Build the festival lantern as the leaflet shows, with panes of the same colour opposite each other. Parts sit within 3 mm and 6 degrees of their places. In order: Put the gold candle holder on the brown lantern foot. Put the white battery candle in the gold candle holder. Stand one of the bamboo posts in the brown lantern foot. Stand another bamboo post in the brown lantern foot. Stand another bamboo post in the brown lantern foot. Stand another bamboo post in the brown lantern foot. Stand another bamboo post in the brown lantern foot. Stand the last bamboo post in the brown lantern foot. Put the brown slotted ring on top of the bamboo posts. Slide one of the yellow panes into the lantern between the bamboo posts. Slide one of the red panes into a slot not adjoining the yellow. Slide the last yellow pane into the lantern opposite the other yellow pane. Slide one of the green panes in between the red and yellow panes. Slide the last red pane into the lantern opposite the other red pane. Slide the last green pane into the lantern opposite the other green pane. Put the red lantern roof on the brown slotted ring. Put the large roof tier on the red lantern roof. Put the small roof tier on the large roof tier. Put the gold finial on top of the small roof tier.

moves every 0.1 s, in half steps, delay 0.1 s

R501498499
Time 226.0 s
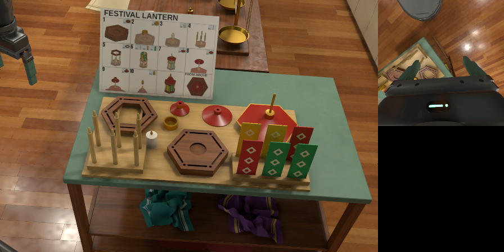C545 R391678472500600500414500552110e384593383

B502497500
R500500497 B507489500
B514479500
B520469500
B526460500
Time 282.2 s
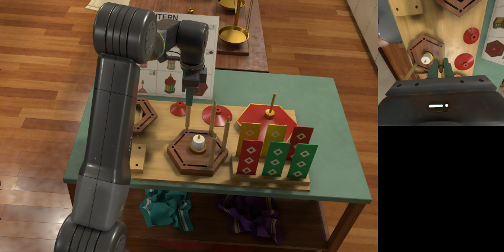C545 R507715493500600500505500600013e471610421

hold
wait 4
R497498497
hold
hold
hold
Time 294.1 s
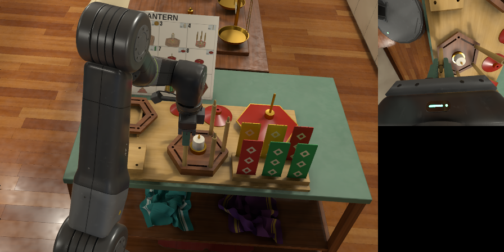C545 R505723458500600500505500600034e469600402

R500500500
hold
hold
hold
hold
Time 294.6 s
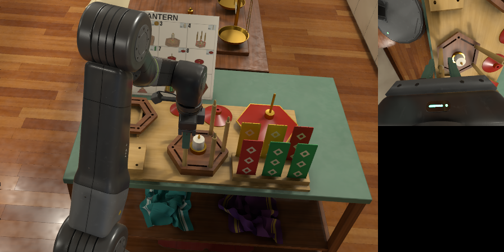C545 R505723458500600500505500600034e469600403

hold
R499488499
R499476499
R499460499
R499448499
R493442498
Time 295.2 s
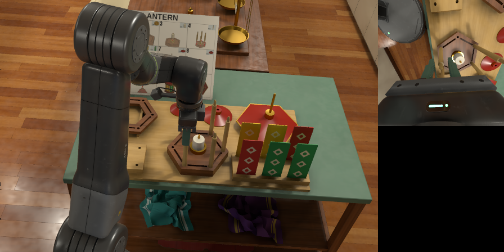C545 R505718459500600500505500600034e468599400

R485444498
R465454499
R441466499
R415480501
R399488501
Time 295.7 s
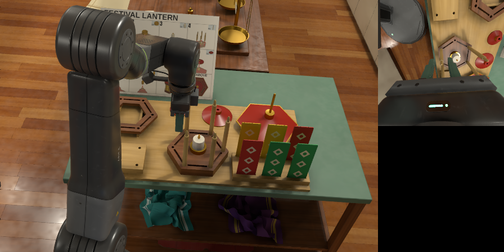C545 R497706459500600501505499600034e462595390

R392496502
R389502502
R388504503
R387504502499500501500
R388504503
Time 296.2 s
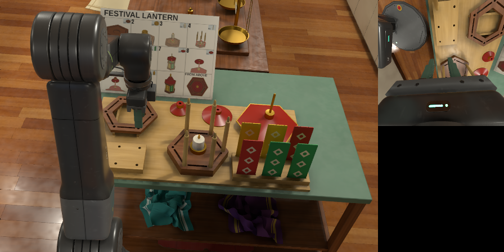C545 R469705459501600500505500600034e454593385

R391506504
R398512503
R411518502
R436524501
R460526501
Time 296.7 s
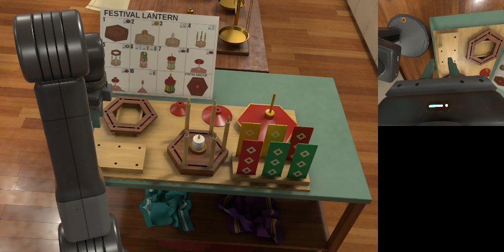C545 R441707460501600500505500600034e447594386

R482522500
R494514500
R501506499
R501502499
hold
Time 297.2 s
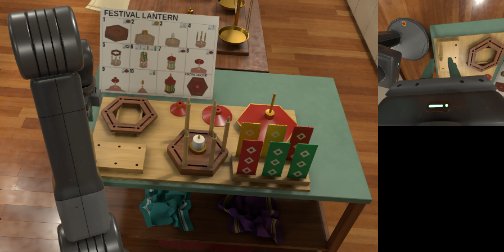C545 R436712460500600500505500600034e444595389

R501500499
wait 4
R503500500
hold
hold
hold
R501512499
R503526497
